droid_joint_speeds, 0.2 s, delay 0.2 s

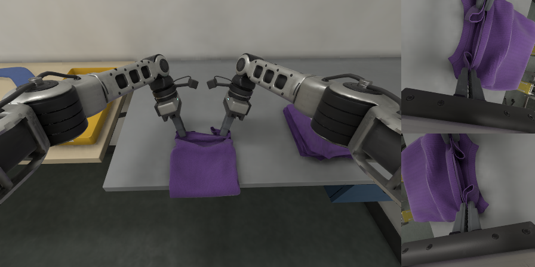R joints 73 5 -86 27 102 -87 -68, 534 -74 839, -31 29 -90, 95 2 -32, 3. L joints 74 5 -90 31 107 -85 -64, 531 59 839, -31 -31 -90, -94 -2 33, 4. Torso joints 431. Base. Head 0 49. Camera 118 0 1302, 66 0 -75, 0 -100 0

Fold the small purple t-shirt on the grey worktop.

[0.02, 0.17, 0.01, 0.37, -0.02, 0.05, 0.18, 0.99, 0.03, 0.18, 0.01, 0.37, -0.02, 0.07, 0.17, 0.99, 0.001, 0.000, 0.000, 0.00, 0.00, 0.00]
